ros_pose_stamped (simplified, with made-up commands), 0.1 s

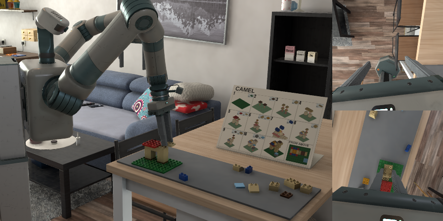R 443 -316 998, 11 -15 -98, -82 -57 0, 31. L 518 268 1203, 0 0 -100, 58 -82 0, 128. Base. Camera -225 -1763 1546, 40 88 -26, 91 -41 1
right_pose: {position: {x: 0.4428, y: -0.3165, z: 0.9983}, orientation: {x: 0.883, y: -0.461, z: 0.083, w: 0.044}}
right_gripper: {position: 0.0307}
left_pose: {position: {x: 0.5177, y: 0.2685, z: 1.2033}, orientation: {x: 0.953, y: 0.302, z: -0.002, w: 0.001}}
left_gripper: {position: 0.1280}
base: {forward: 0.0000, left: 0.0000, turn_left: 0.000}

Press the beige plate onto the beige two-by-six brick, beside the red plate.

right_pose: {position: {x: 0.4362, y: -0.3010, z: 0.9947}, orientation: {x: 0.858, y: -0.506, z: 0.075, w: 0.045}}
right_gripper: {position: 0.0207}
left_pose: {position: {x: 0.5179, y: 0.2687, z: 1.2034}, orientation: {x: 0.953, y: 0.302, z: -0.002, w: 0.001}}
base: {forward: 0.0001, left: 0.0002, turn_left: 0.000}
